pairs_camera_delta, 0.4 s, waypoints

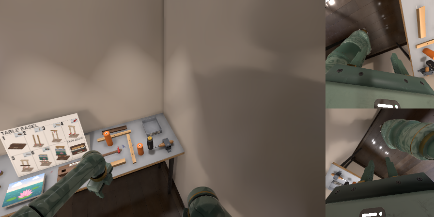R 103 396 525, 0 74 68, -27 65 -71, 33. L -256 352 707, -1 75 67, 26 -64 72, 67. Base. Camera 1798, 0 -75 -66

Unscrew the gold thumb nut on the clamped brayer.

R: position x=+0 y=+0 z=+0 rotation rx=-0.1 ry=+0.0 rz=+0.0 | L: position x=-26 y=-9 z=+10 rotation rx=-0.3 ry=+37.0 rz=+32.3 grip=-6 | base forward=+0 left=+0 turn_left=+0.0
